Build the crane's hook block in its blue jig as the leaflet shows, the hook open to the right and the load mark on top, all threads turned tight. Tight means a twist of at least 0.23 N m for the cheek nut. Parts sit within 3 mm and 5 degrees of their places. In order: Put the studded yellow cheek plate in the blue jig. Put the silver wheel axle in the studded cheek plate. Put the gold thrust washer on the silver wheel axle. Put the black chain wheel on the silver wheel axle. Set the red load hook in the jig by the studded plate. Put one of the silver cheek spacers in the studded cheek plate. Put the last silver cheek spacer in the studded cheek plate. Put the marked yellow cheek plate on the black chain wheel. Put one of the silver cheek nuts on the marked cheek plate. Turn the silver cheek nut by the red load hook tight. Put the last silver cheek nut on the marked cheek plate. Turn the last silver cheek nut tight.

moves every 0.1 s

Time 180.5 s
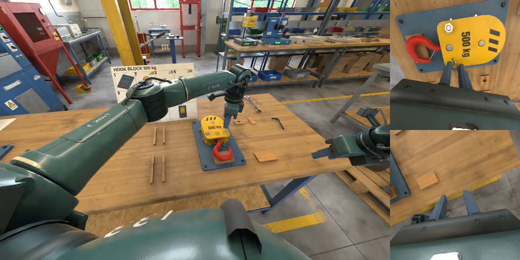C543 R606589315502592539600500496040e636547225 L538596360499600500516500599016e473543324 E514543

L506507499501487500500
L502507500500493500500
L500505500
L500502500500499500500
hold
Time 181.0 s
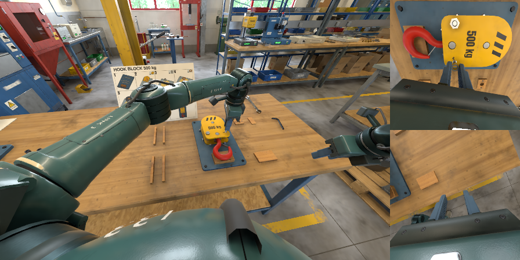C543 R606589315501592539600500496040e636547225 L539598360498600500506500600016e475544323 E514543

L500500500
hold
hold
L500501500500499500500
hold
L500500500
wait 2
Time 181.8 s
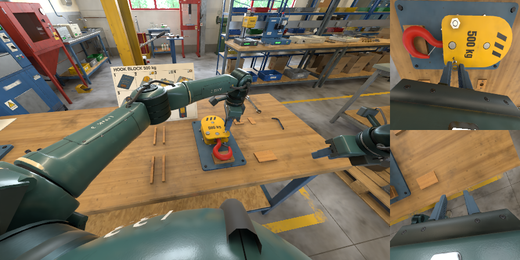C543 R606589315502592539600500496040e636547225 L539598360498600500506500600016e475544323 E514543

L500501500500497499500
L500502500500494499500
L499504500500490499500
L500505499499488499500
L500506499499489500500
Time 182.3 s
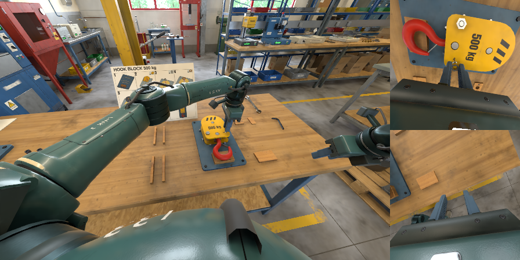C543 R606589315502592539600500496040e636547225 L539600360500600499490501600016e474545323 E514543

L500506499500492500500
L500506500
L499506500
L500506500
L500500500
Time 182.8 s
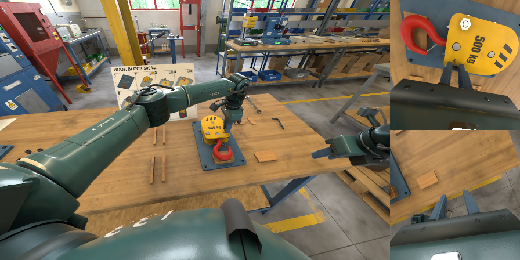C543 R606589315502592539600500496040e636547225 L539602360500600499485501599016e474547323 E514543

hold
hold
hold
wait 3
L500501500499506500500
L500503500499515500500
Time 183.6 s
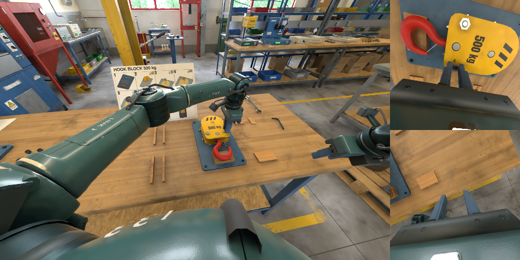C543 R606589315502592539600500496040e636547225 L539602360500600499488501599016e474546323 E514543

L500505500499527500500
L500506500499539500500
L500506500499545500500
L500506499499547500500
L500505499498547500500
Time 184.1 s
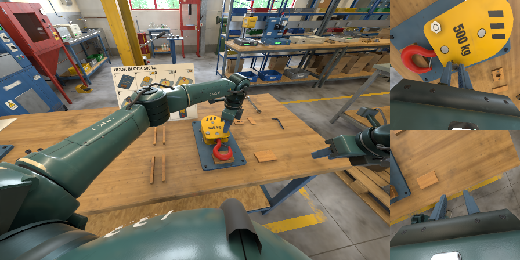C543 R606589315502592539600500496040e636547225 L539602360500600500554500584016e474546323 E514543

L500505499498547500500
L500505499498547500500
L500505499498547500500
L500505499498547500500
L500505499498547500500
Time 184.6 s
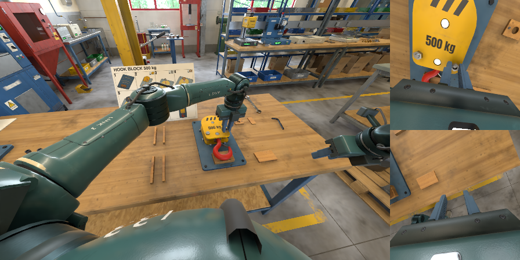C543 R606589315502592539600500496040e636547225 L539602360500600499599500514016e474545323 E514543

L500505499498547500500
L500505499498547500500
L500505500499547500500
L500505500499547500500
L500504500498547500500
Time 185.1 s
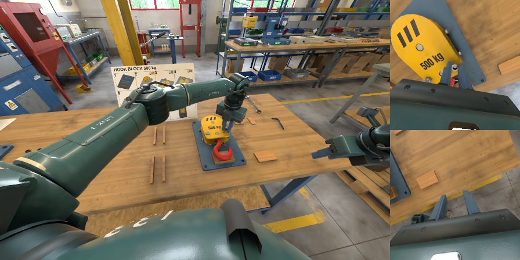C543 R606589315502592539600500496040e636547225 L540602360500600499575499434016e474545323 E514543

L500504500498547500500
L500504500499547500500
L500504500499548500500
L500504500499548500500
L500504500498547500500
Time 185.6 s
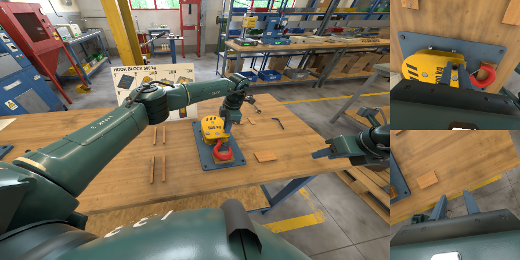C543 R606589315502592539600500496040e636547225 L540602360500600499499499400016e474544323 E514543

L500504500498547500500
L500503500499547500500
L500503500499547500500
L500503500498547500500
L500503500498547500500
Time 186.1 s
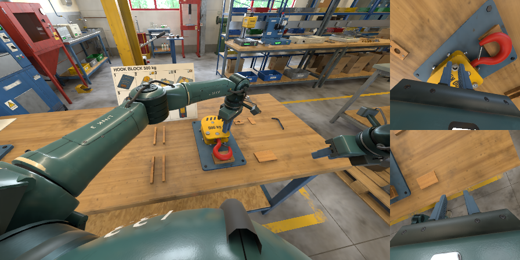C543 R606589315502592539600500496040e636547225 L540602360500600499423499436016e474544323 E514543

L500503500498547500500
L500503500499547500500
L500503500499547500500
L500504500499547500500
L500503500498547500500
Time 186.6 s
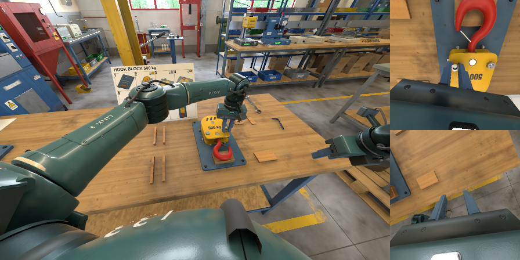C543 R606589315502592539600500496040e636547225 L539602360500600499401500516016e474544323 E514543

L500503500498547500500
L500504500499547500500
L500504500499535500500
L500504500499517500500
hold
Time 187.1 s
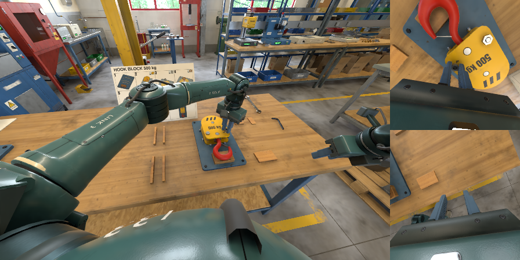C543 R606589315502592539600500496040e636547225 L539602360500600499432501573016e474544323 E514543

hold
L500500500500500500500
hold
hold
hold
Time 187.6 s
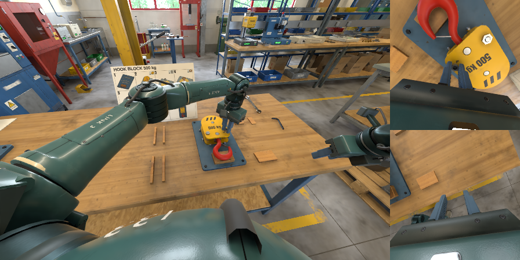C543 R606589315501592539600500496040e636547225 L539602360500600499432501574016e474544323 E514543

L500500501500500500510
L500500500500500500509
hold
L500500500
L500501501500497500500
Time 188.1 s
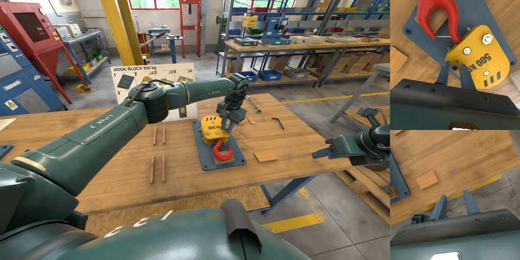C543 R606589315502592539600500496040e636547225 L539602360500600499432501573025e474544323 E514543

L500502500500478500500
L500503499501455500500
L501502500501444501500
L500500500501441501500
L500500500501441500500
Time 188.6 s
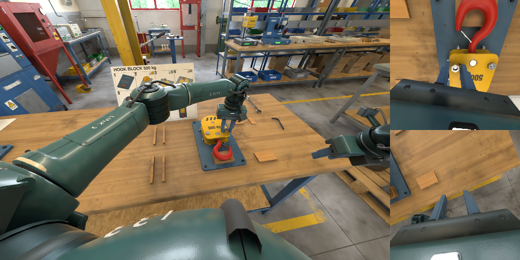C543 R606589315501592539600500496040e636547225 L539603360499600498400499495025e475544323 E514543

L500499500502441500500
L500500500501441500500
L500499500501441500500
L500500500501441500500
L500500500502441500500
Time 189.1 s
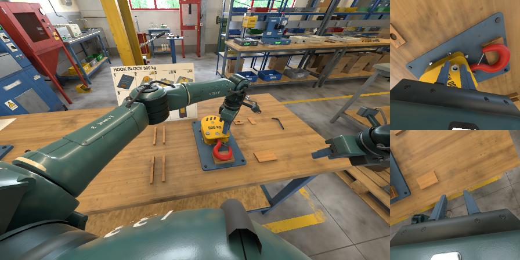C543 R606589315502592539600500496040e636547225 L539603360500600498457499410025e475544323 E514543

L500500500502441501500
L500500500501440501500
L500499500501440500500
L500499500501441500500
L500500500502441500500
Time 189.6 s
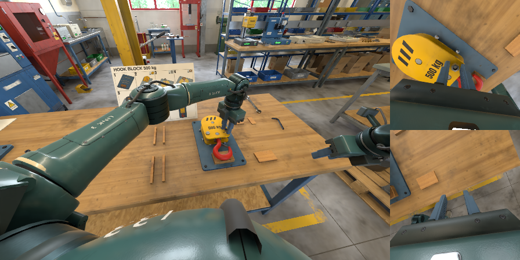C543 R606589315502592539600500496040e636547225 L539603360500600498561499421025e475544323 E514543

L501500500502441500500
L500500500501441500500
L500500500501441500500
L500500500501441501500
L500499500501441501500
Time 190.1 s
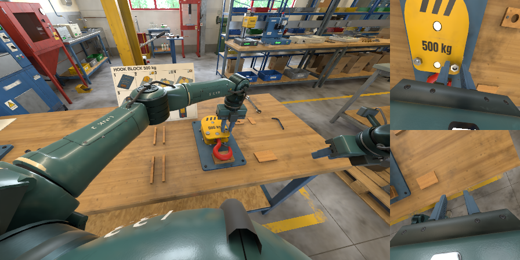C543 R606589315502592539600500496040e636547225 L540603360500600498598501517025e475544323 E514543

L500499500501441500500
L500500500502441500500
L500500500501441500500
L500500500501443500487
L500500500501462500500
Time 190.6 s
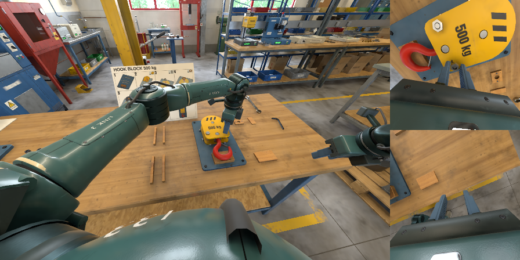C543 R606589315501592539600500496040e636547225 L539602360500600499535501594018e474545323 E514543

hold
L500500500500498500500
L500500500500502500500
L500500500499522500500
L500500500499545500500
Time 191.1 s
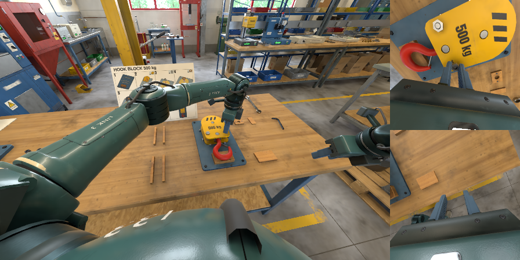C543 R606589315502592539600500496040e636547225 L539602360500600499550501587016e474545323 E514543

L500500500499556500500
L500500500499558500500
L500500500498559500500
L500500500498560500500
L500500500498560500500
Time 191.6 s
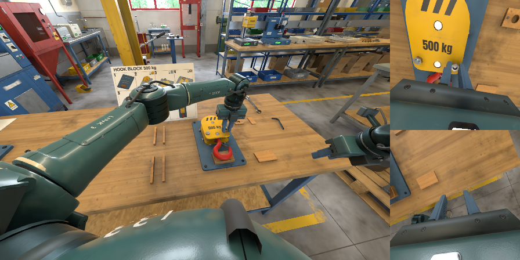C543 R606589315502592539600500496040e636547225 L539602360500600499600500497016e474544323 E514543

L500500500499559500500
L500500500499559500500
L501500500498559500500
L501500500498559500500
L501500500498559499500
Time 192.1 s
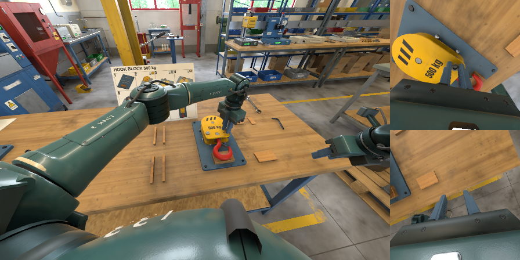C543 R606589315502592539600500496040e636547225 L539603360499600499543499410016e475544323 E514543

L501500500498559499500
L501500500498559499500
L501500500499559499500
L501500500498559499500
L501500500498559500500
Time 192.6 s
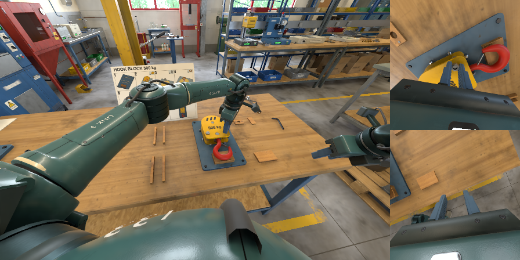C543 R606589315502592539600500496040e636547225 L539603360500600499440499420016e475544323 E514543

L501500500498559500500
L501500500498560499500
L501500500498560499500
L500500500499559500500
L500500500499559500500
